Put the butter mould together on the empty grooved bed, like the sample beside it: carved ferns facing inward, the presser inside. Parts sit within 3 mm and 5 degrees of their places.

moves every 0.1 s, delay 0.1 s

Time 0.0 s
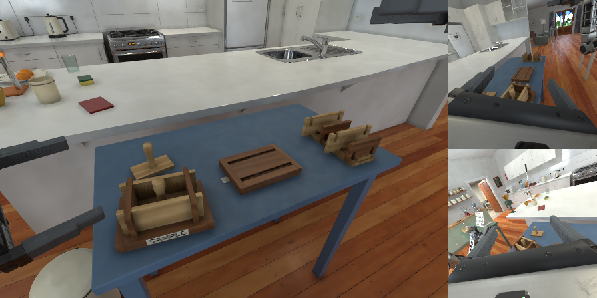C534 R547499327411507546546514587110e603566290 L456544304573507568561538431110e404590216

hold
B500500496
B500500487
B500500474
R501500500 L501500500 B500500461
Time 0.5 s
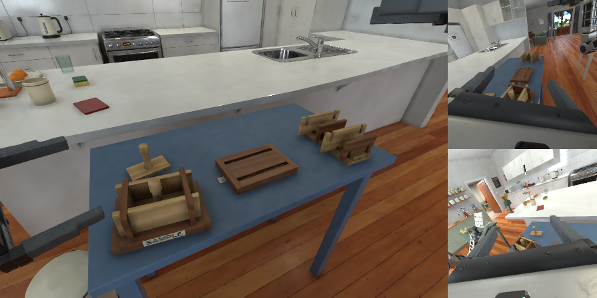C534 R547499327411507546546514587110e602566291 L456544304573507568561538431110e404590215

B500500450
R501500499 B500500441
B500500434
L501500500 B500500429
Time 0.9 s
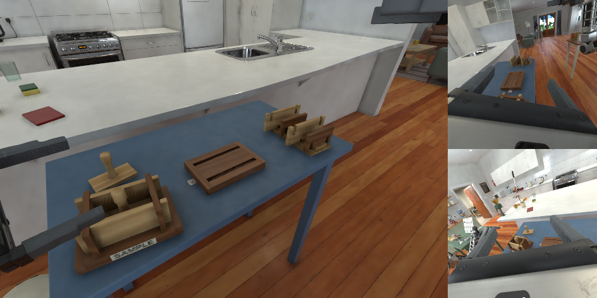C534 R547499327411507546546514587110e601566292 L456544304573507568561538431110e404590213

B500500426
R501500500 B500500426
B500500428
R500500500 B500500433
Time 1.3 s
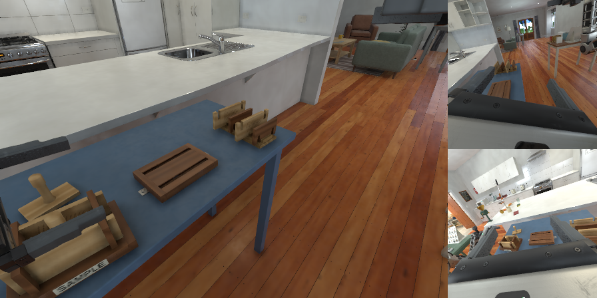C534 R548499327411507546546514587110e603566290 L456544304573507568561538431110e404590216

B500500439
R499500500 B500500448
L499500500 B500500458
B500500470
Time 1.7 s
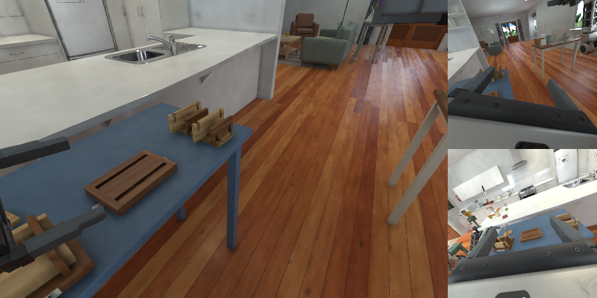C534 R548499327411507546546514587110e602566291 L456544304573507568561538431110e404590215

R499500501 B500500483
R498500501 L499500500 B502500498
B509500516
B518501534
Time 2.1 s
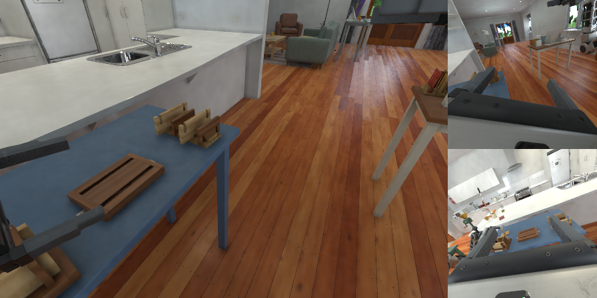C534 R547499327411507546546514587110e603566289 L456544304573507568561539431110e404590217

L498501501 B527501548
R498500502 B531501554
B530501552
B524501542
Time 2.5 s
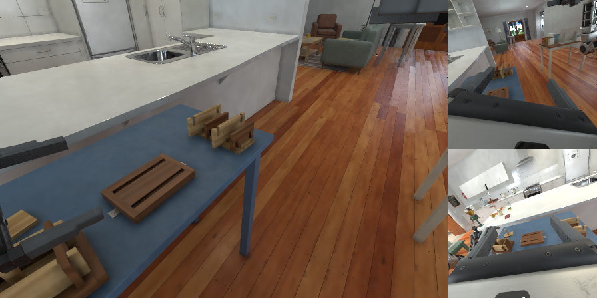C534 R547499327411507546546514587110e605566286 L456544304573507568561538431110e404590216

B514501525
hold
R502500497 L502499499 B499500501
R502500498 B500500501
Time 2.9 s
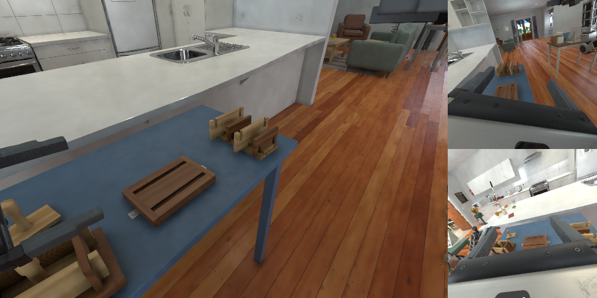C534 R547499327411507546546514587110e603566290 L456544304573507568561538431110e404590216

B502500504
B504500506
B504500507
B505500509
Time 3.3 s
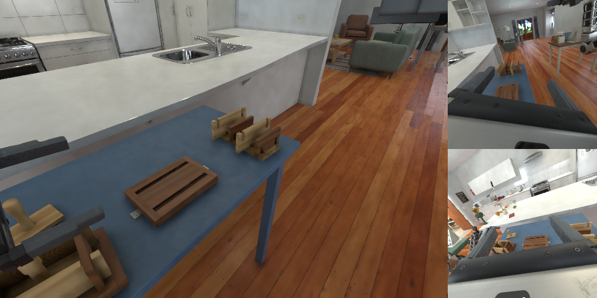C534 R547499327411507546546514587110e603566290 L456544304573507568561538431110e404590216

B506500510
B507500511
B507500512
B507500513
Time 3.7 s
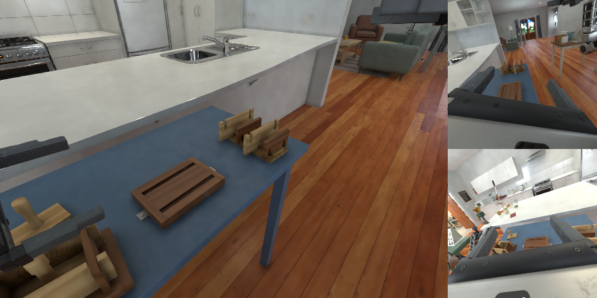C534 R547499327411507546546514587110e603566289 L456544304573507568561538431110e404590216

B508500514
B509500515
B509500516
B509500517
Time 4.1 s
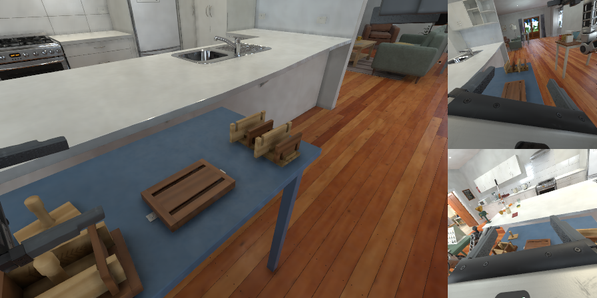C534 R547499327411507546546514587110e603566289 L456544304573507568561538431110e404590216

B509500517
B509500517
B510500517
B510500517
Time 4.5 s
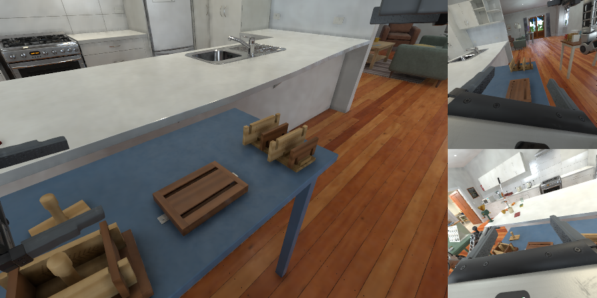C534 R547499327411507546546514587110e603566289 L456544304573507568561538431110e404590216

B510501517
B509501517
B509500517
B509500517
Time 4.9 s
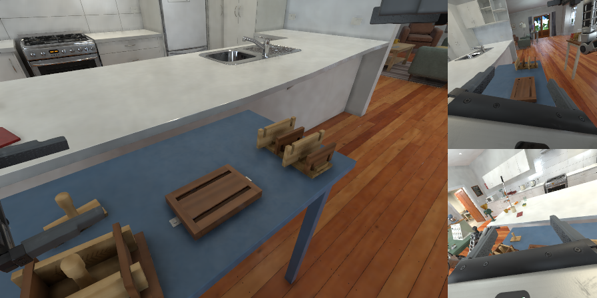C534 R547499327411507546546514587110e604566289 L456544304573507568561538431110e404590216

B509500516
B509500515
B508500514
B507500513
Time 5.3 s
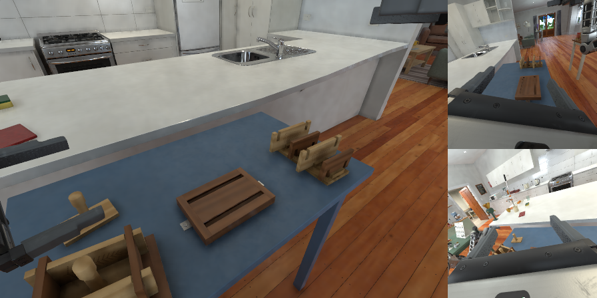C534 R547499327411507546546514587110e603566289 L456544304573507568561538431110e404590216

B507500512
B506500511
B505500510
B505500509
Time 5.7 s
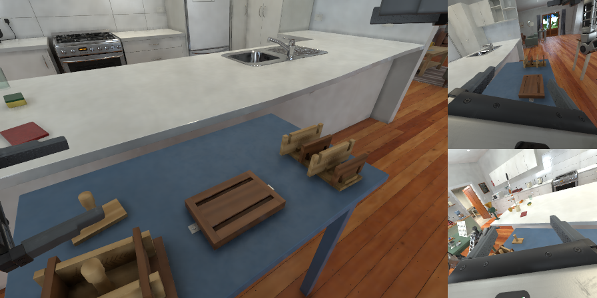C534 R547499327411507546546514587110e603566289 L456544304573507568561538431110e404590216

B504500507
B503500505
B502500504
B502500503
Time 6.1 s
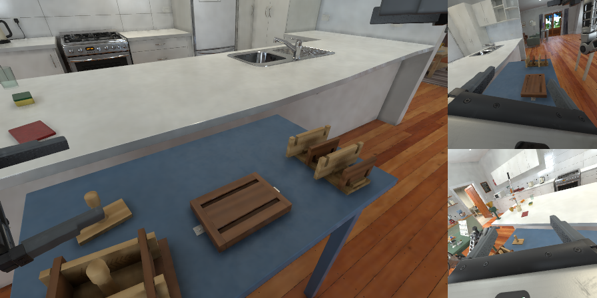C534 R547499327411507546546514587110e603566290 L456544304573507568561538431110e404590216

hold
hold
hold
hold
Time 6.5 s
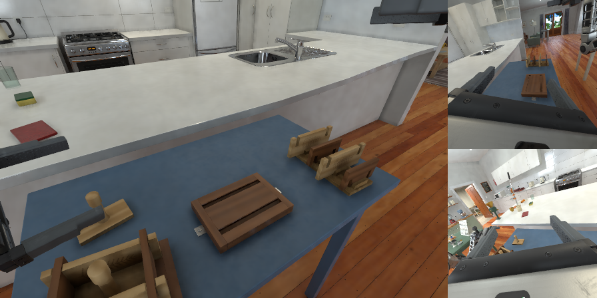C534 R547499327411507546546514587110e603566290 L456544304573507568561538431110e404590216

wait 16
R503505510499505498500
R506511523498512495500
R509516538496519493500
R512518549494525491500
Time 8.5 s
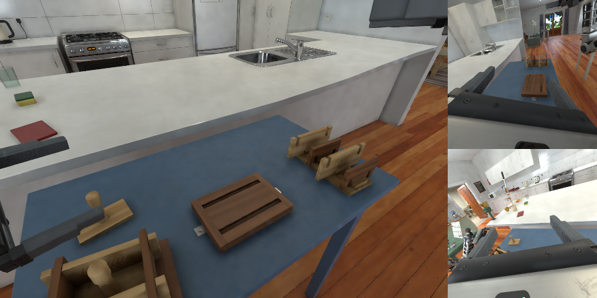C534 R548501332416511553554513583110e604566289 L456544304573507568561538431110e404590216

R515519554492528490500
R516519555492529491500
R517521553491529492500e515466500
R517524550490528493490e502473512
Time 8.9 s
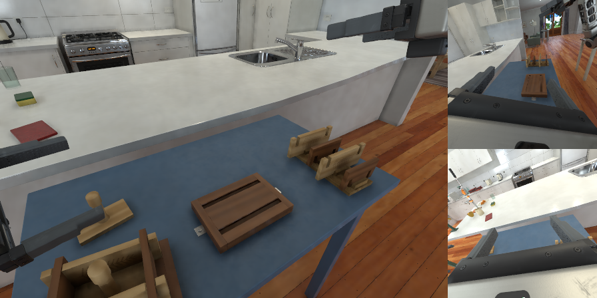C534 R554510355445528579584511554110e612556286 L456544304573507568561538431110e404590216

R517528548489528494500e489484523
R517532545489529496487e479494529
R516537541488530497500
R514540538488530498487
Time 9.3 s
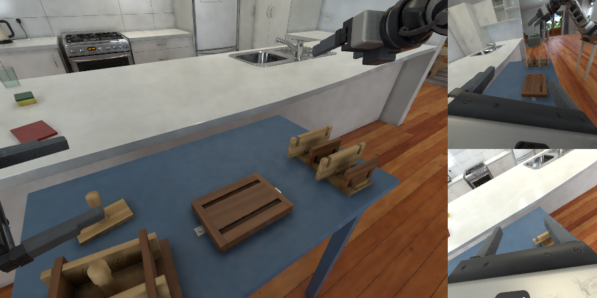C534 R562522376485546588599508513087e609548294 L456544304573507568561538431110e404590216

R512543535488529499500e467503528
R511545532487529501487e472494524
R511546529487529502500e473489522
R510547526488529503487e470488522
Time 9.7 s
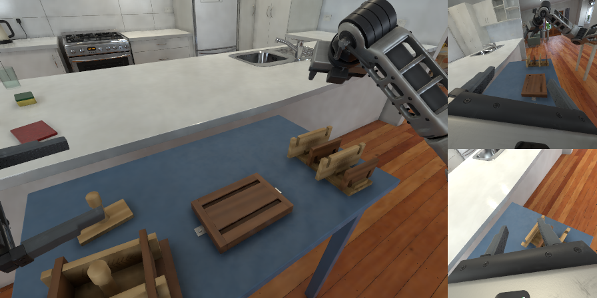C534 R568541391522562575595505468061e596548306 L456544304573507568561538431110e404590216

R508547524489528505500e468486521
R507545521490527506492e464485520
R506540516492524506500e463486518
R503536512494521505500e464485514
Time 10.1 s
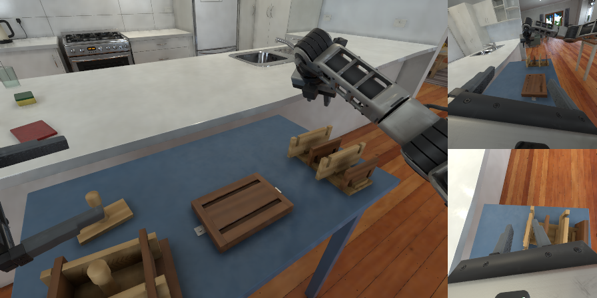C534 R572561402544575549573502431040e581542315 L456543304573507568561538431110e404590216

R502531509495518505500e463484512
R501524506496514505500e465487508
R500517502498509504500e475493506
R499509500
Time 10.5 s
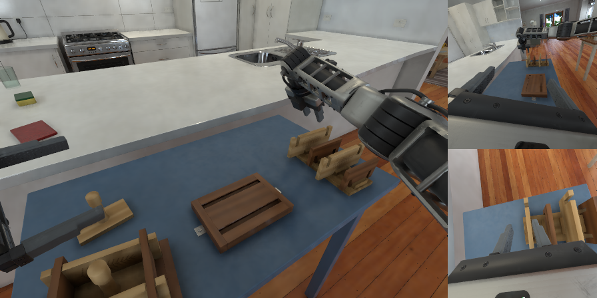C534 R574574406550581531553500415040e566536321 L456544304573507568561538431110e404590216

R499503500500501501500
R500501500
hold
hold
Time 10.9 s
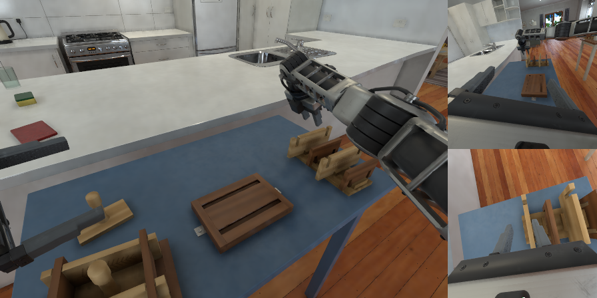C534 R573578406549583527548500412040e563536321 L456544304573507568561538431110e404590216

R504505498
R507512496
R508519495500501500500
R506523496500501500495
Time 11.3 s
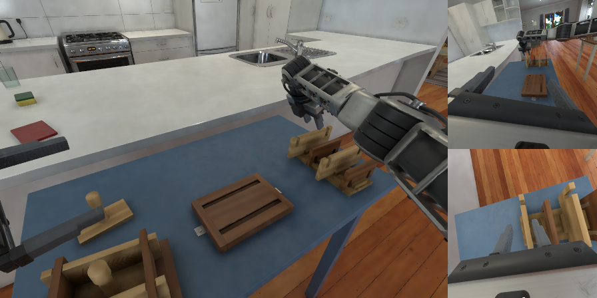C534 R575581405549583527548500412040e566538320 L456544304573507568561538431110e404590216

R504526498
R501525499500501500490
R500520500
R500513500
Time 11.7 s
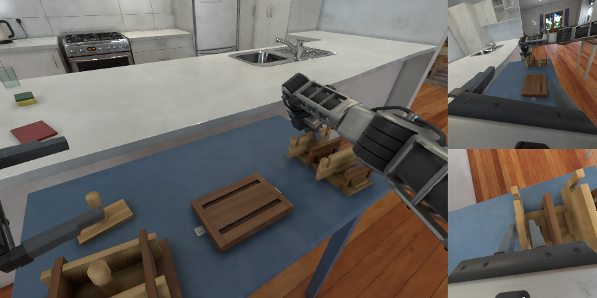C534 R577592404549583526547500412028e567543320 L456544304573507568561538431110e404590216

R500506500
R500502500
hold
R500500500500499500472
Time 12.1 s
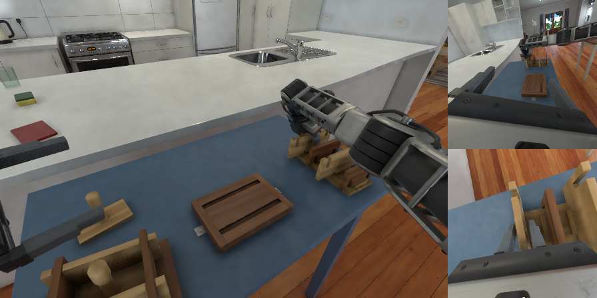C534 R577594404549583526546500411028e566544320 L456544304573507568561538431110e404590216

hold
hold
hold
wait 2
R500490500
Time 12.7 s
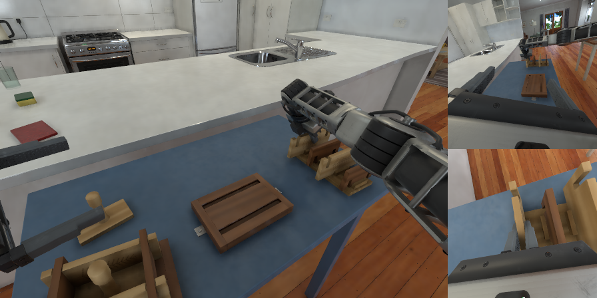C534 R577594404549583526547500412012e566544319 L456544304573507568561538431110e404590216

R500479500500499500500
R498468501500488500500
R495462500500477500500
R492460496500470500500
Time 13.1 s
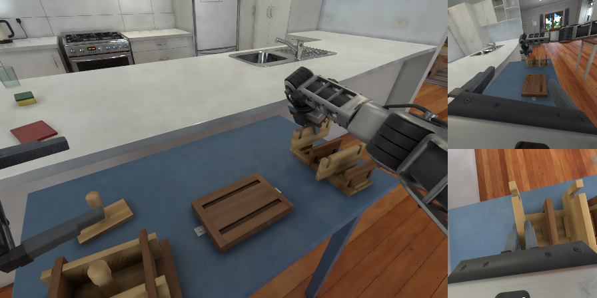C534 R576584404546583532558500418012e572542319 L456544304573507568561538431110e404590216

R488460491500467500500
R483462485500465500500
R478466479499465500500
R474473474499465500500
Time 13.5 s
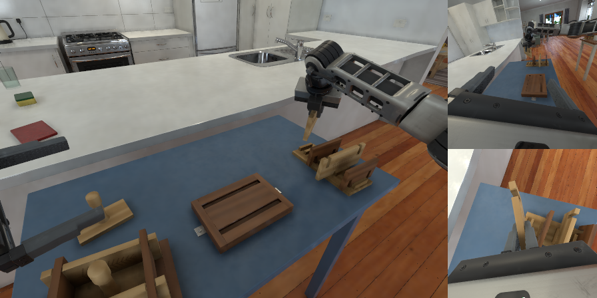C534 R570567399525583551590500456012e590538312 L456544304573507568561538431110e404590216

R472478471500465501500
R470484468500465501500
R469488466499465500500
R468492464499464500500
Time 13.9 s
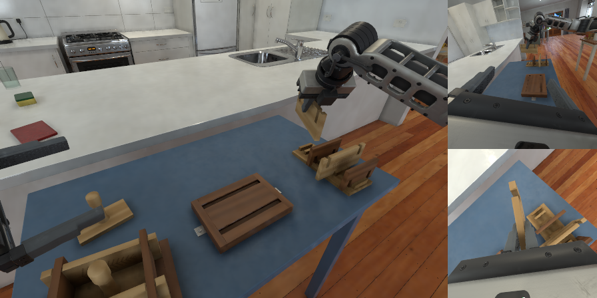C534 R558559386496583556600500507012e602537303 L456544304573507568561538431110e404590216

R468494463499464501500
R468497462500465501500
R468499462500465501500
R468502461499465500500
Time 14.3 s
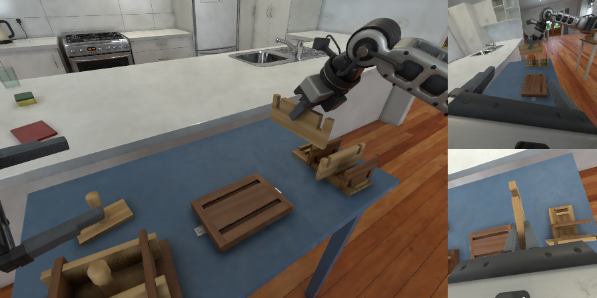C534 R544557370468583546582499557012e609536297 L456544304573507568561538431110e404590216

R469504461499465500500
R470506461500465501500
R471509461500464501500
R473514461499465500500
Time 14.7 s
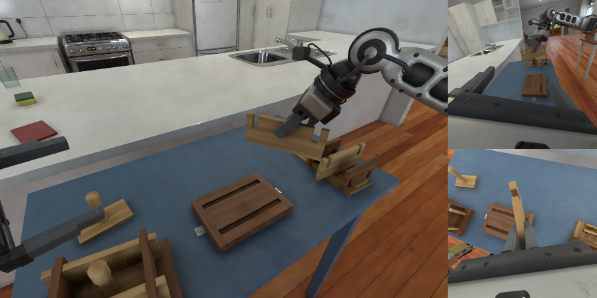C534 R532558355451583527548500588012e610537295 L456544304573507568561538431110e404590216

R474518463499465500500
R477524466500465501500e490509509
R481529470500465501500e488511510
R488533477500467500500e487514510
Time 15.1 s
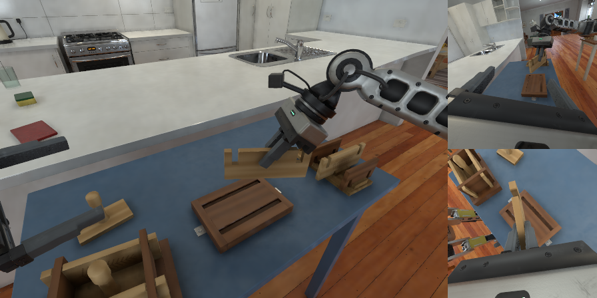C534 R520568337444583494490500599012e607540298 L456544304573507568561538431110e404590216

R493536484500469500500
R496531490500476500500
R499522495500484500500
R501512499500492500500
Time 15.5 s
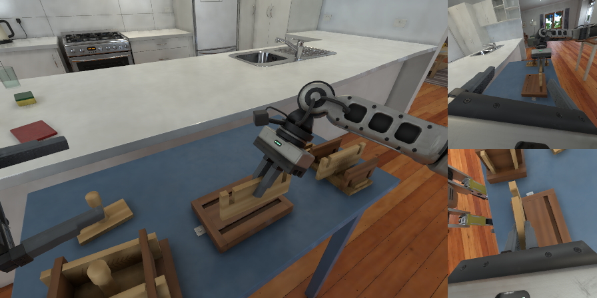C534 R517582330451583472450500587012e601547302 L456544304573507568561538431110e404590216

R500504500500497500500
R500501500
hold
hold
hold
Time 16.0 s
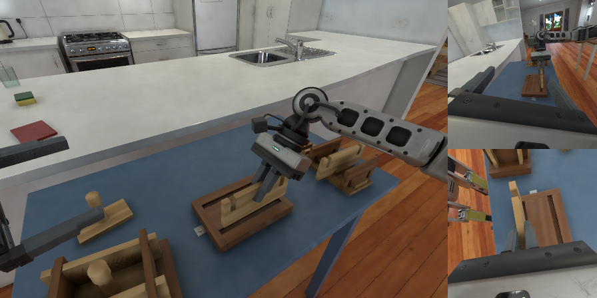C534 R517584330453583470446500584012e600548303 L456544304573507568561538431110e404590216

hold
R497501501500501500500
R495502502
R497504502501501499500
R499507501
R500510500501500498500
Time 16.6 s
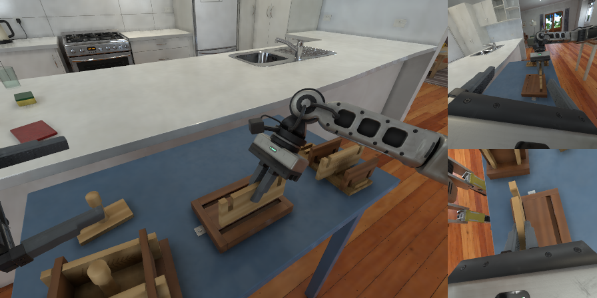C534 R516585331453583470447500585012e599549303 L456544304573507568561538431110e404590216

R500511499501500498500
R500509500
R500507500
R499505499
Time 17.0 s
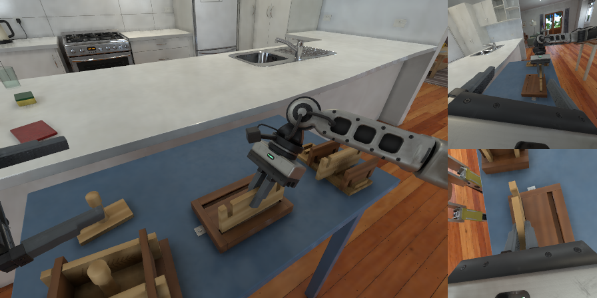C534 R516590331455585472447500585012e599550303 L456544304573507568561538431110e404590216

R498504499
R499503499500500501500
R500503500499500502500
R501504500498500502500
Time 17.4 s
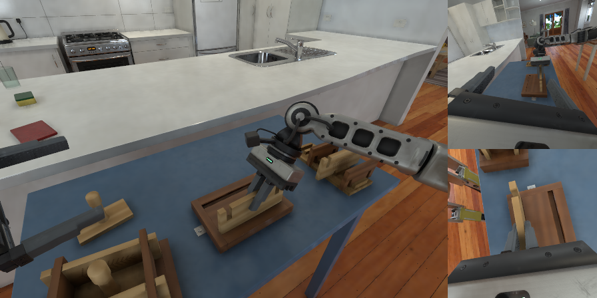C534 R516592331454584472447500585012e599551303 L456544304573507568561538431110e404590216

R501504500
R500502500499500501500
hold
hold
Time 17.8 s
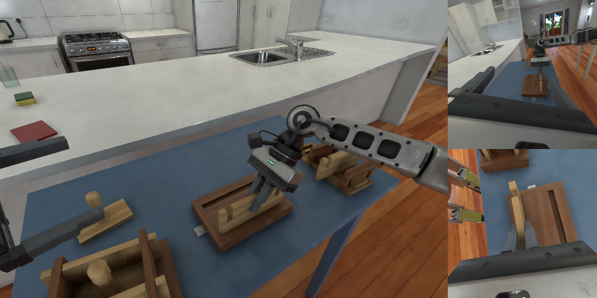C534 R516593331452583470447500585012e599551303 L456544304573507568561538431110e404590216

R500501500500500500524
hold
hold
hold
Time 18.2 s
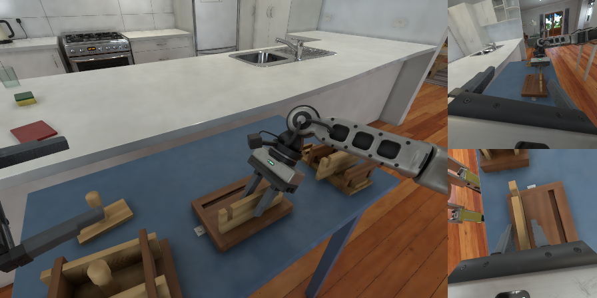C534 R516593331452583470447500585036e599551303 L456544304573507568561538431110e404590216

R500498500
R500489500
R501479501500501500500
R502472502500506500500
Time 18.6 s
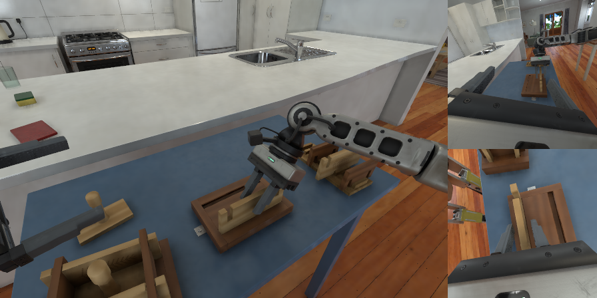C534 R516590331452583471447500585036e599551303 L456544304573507568561538431110e404590216

R504469505500513500500
R511475511500523499500
R518483516500531498500
R523489519500534498500
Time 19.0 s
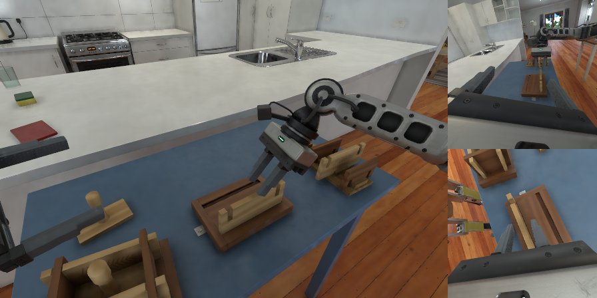C534 R520579334447584484472500596036e603546300 L456544304573507568561538431110e404590216

R524493521500535498500
R525496521500535498500
R526496520500535499500
R527496520500535499500
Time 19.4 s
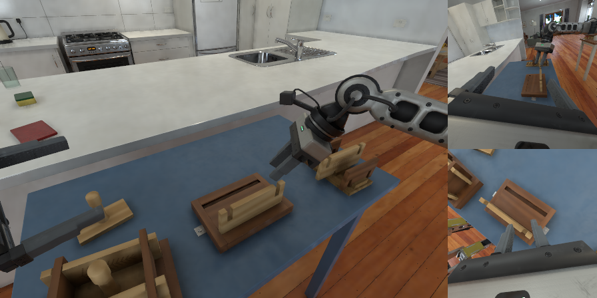C534 R530576343449585513524500597036e612540292 L456544304573507568561538431110e404590216

R528497520499535498505
R528498520499535498500
R528499520499535499497
R529499519499535499500
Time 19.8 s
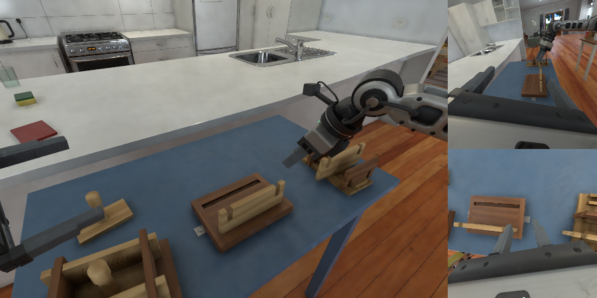C534 R543574352464586536570500571041e617537286 L456544304573507568561538431110e404590216

R530499518498535499500
R530499518498535499500
R529500517498535499500
R529500516499535499500e493502510
